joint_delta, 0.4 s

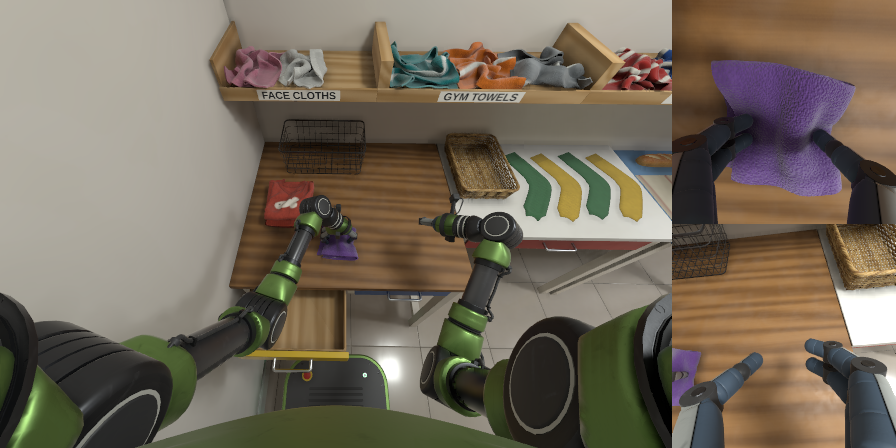R joints 26 0 116 53 -96 66, 552 -316 961, 64 -2 -77, -2 -100 0, 46, tips 0 -32 145, 12 31 147, -12 31 147. L joints -19 19 73 38 -79 98, 572 -10 797, 10 0 -99, -9 -100 -1, 65, tips 0 41 145, 12 -42 146, -12 -42 146. Torso joints 647. Base. Head 0 57. Camera 103 -1 1639, 54 0 -84, 0 -100 0

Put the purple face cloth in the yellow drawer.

R500500500500500500499t500500500i500500500m500500500 L500500497501501498478t500493500i500507500m500506500 B500500500 E500500
